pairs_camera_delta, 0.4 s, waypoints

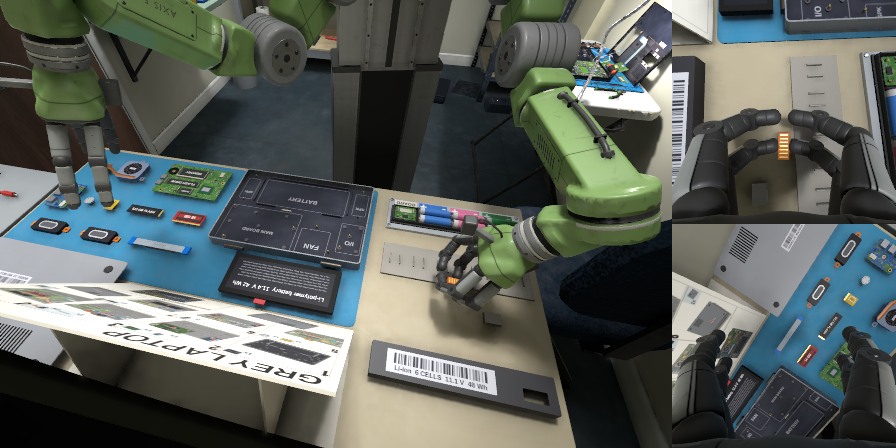R -365 -83 472, -21 76 62, -39 -64 66, 126, tips 18 -74 147, 18 74 147, -18 74 147, -18 -74 147. L 190 96 540, -49 45 74, 28 -73 63, 6, tips 18 11 131, 18 -11 131, -18 -13 132, -18 13 132. Base. Camera 1337, 1 -64 -76

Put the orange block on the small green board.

R: position x=+0 y=-1 z=+0 index index_x=+0 index_y=+0 index_z=+0 | L: position x=-29 y=-73 z=+63 rotation rx=+0.7 ry=-1.7 rz=-1.2 grip=+1 thumb thumb_x=+0 thumb_y=+0 thumb_z=+0 index index_x=+0 index_y=+0 index_z=+0 middle middle_x=+0 middle_y=+3 middle_z=-1 ring ring_x=+0 ring_y=-4 ring_z=-2 | base forward=+0 left=+0 turn_left=+0.0
